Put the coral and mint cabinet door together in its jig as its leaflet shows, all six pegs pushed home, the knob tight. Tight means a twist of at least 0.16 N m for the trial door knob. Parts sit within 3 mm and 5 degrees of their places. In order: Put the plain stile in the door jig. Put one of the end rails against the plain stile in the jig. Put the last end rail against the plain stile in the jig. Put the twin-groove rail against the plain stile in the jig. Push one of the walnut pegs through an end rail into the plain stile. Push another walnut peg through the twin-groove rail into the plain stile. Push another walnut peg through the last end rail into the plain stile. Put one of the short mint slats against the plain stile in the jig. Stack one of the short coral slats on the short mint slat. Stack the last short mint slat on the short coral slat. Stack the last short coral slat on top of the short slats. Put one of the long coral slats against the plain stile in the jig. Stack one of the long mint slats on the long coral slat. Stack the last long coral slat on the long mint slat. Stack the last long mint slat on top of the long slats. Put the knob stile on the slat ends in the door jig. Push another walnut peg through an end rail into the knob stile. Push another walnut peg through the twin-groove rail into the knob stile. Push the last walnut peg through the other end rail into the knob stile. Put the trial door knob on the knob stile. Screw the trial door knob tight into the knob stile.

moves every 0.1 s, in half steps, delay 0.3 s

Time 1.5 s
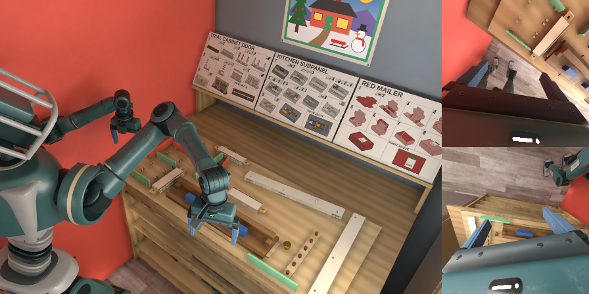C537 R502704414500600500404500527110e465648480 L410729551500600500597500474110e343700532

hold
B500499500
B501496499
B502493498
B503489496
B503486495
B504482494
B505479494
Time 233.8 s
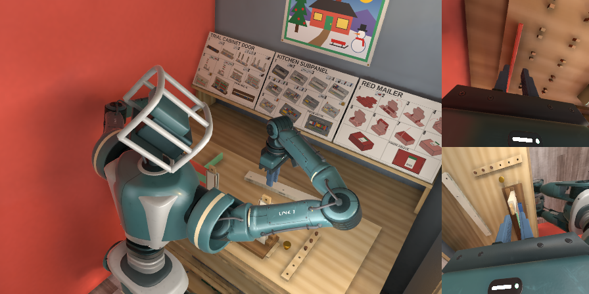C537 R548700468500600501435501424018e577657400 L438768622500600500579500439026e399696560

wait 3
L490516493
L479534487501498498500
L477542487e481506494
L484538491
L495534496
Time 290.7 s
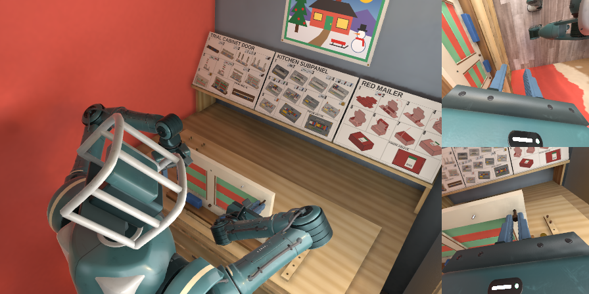C537 R543724468562523575577500436011e560668393 L467700465499600500411499454036e404664500

R507500511
hold
hold
hold
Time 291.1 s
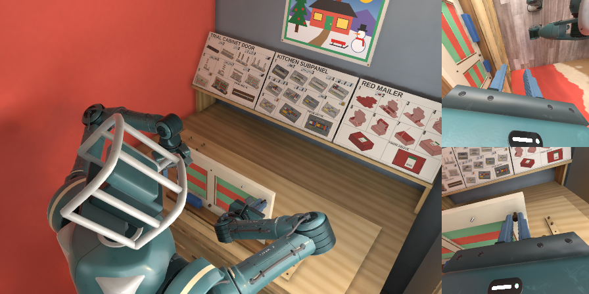C537 R545724470561523576578500437011e561670392 L467700465499600500411499454036e404664500

hold
hold
R505500506
R509500511
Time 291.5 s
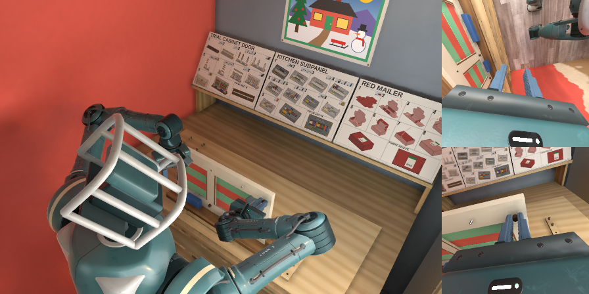C537 R545724471561523576578500437011e561670392 L467700465499600500411499454036e404664500

R511500512
R509500511
R509500511
R507500511
hold
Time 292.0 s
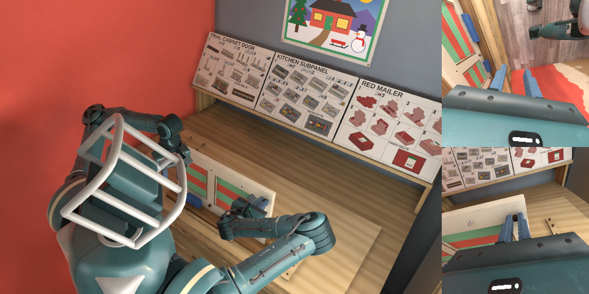C537 R547724473561523576578500437011e561670391 L467700465499600500411499454036e404664500

R505502506
hold
hold
R501502502 L498482527506500495500
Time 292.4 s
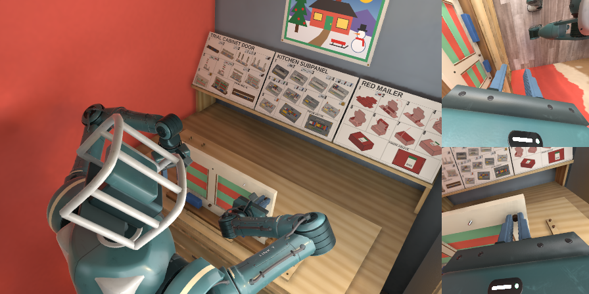C537 R548724474561523576578500437011e561670391 L467700464499600500411499454036e404664500

R500502500500500500513 L498464556509500492500e466488494
R500500500 L495452572512500489500e454476486
R500500500 L494450575514500488500e453474484
R494500492 L495446578516500488500e460482488
R488500484 L496446576516500488500e466484488
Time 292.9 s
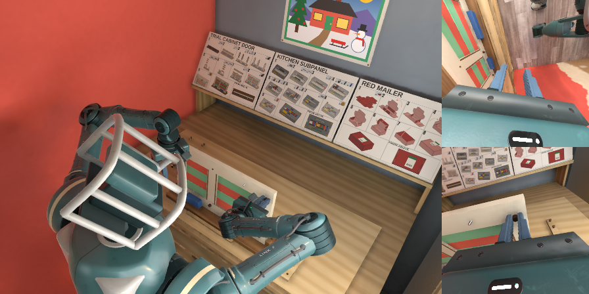C537 R548725474561523576578500437019e561670391 L466695472503600504411504454036e398661499

R482500476 L496452570514500489500e469482486
R476496468500500500503 L495460557511500491500
R470488455501502504500 L496478532508500494500
R468484448503504509500 L498494512
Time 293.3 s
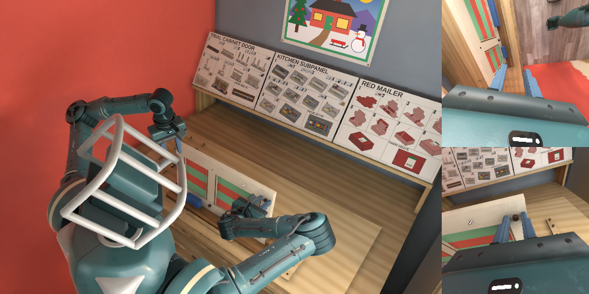C537 R545725471561523576578500437024e562670391 L465683490513598516412518455036e391657496

R484498457506504521500
R501518469508506530500
R513528477509508534500e519522466
R517532480510510536500
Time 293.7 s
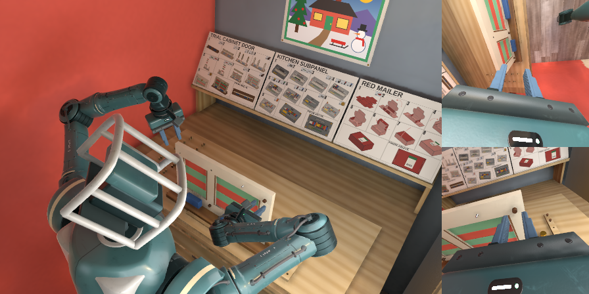C537 R539722462561525575577505436027e563671389 L465680494515597519413522456036e389657496

R518532482508510536500
R519530485508510536500
R521530487509512534500
R522530490509514534500
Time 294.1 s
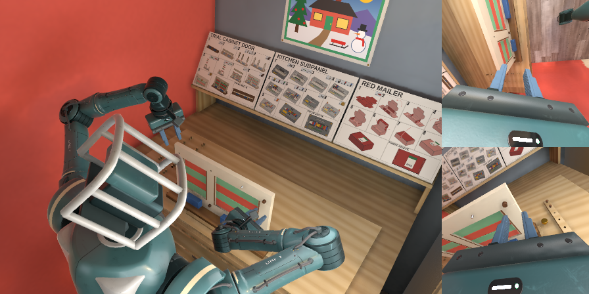C537 R542728457558535574568529433027e568676380 L465680494515597519413522456036e389657496

R523530492507514533500 L500500500
R525530493507514533500
R526528495507514533500
R528528498507514533500
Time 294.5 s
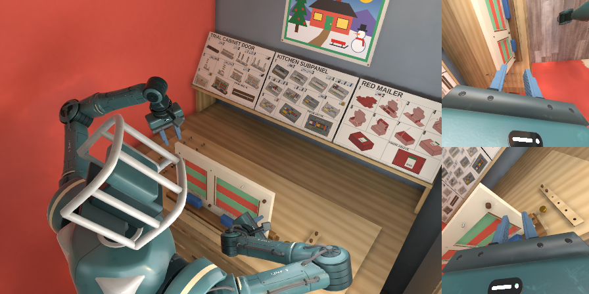C537 R547736454554546571549551430027e571682371 L465680494515597519413522456036e389657496

R527526502505516533500
R529524502505516533500e500506479
R528524504505518533500
R528524504505518531500
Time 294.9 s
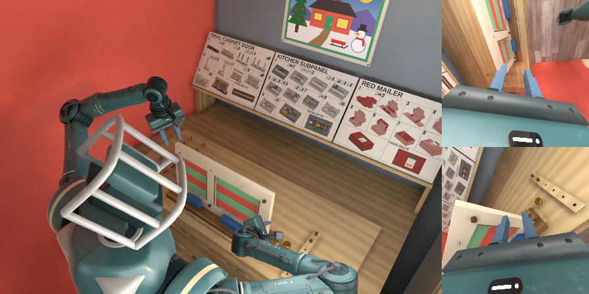C537 R553741453550554568530563428027e573685364 L465680494515597519413522456036e389657496

R527524506503518530500
R529524507503520530500
R529522509503522530500
R529522509501522530500
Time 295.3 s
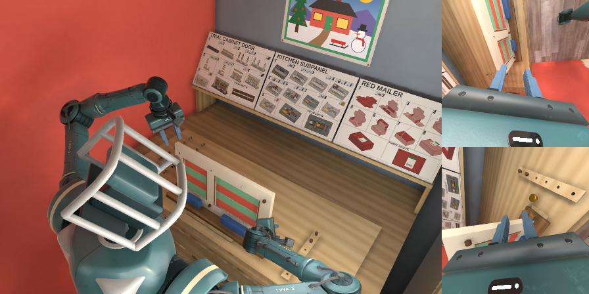C537 R559746454545562564505570429027e573687360 L465680494515597519413522456036e389658495

R529520509501522530500
R529520509501522530500
R528520511502522528500
R528520513502522528500
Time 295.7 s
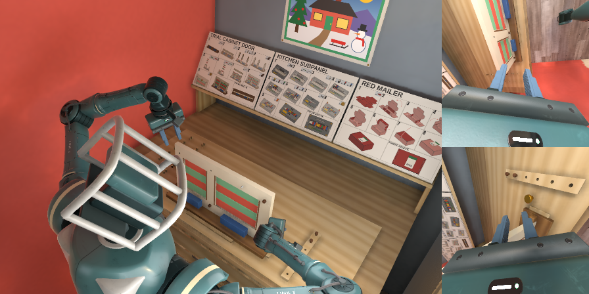C537 R565751456540570559477570432027e573689359 L465680494515597519413522456036e389658495

R528520513500524527500e498502512
R528518513498526527500e499496518
R528518513498526527500
R528518513498526527500
